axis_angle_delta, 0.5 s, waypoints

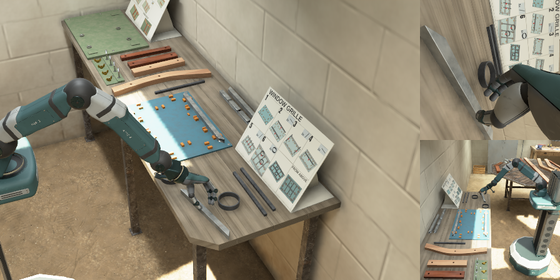R 680 -263 42, 12 -52 -85, 97 23 0, 31, tips 15 24 124, 21 70 126, 5 70 125. Base. Camera 141 -1635 1431, 30 74 -60, 93 -38 0

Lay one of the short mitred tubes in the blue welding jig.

position: 0.0 0.0 -3.2; rotation: -0.16 -0.90 0.40 0.2; gripper: 3.1; thumb: 0.0 0.0 0.0; index: 0.0 0.1 0.0; middle: 0.0 0.0 0.0
base: 0.0 0.0 0.0
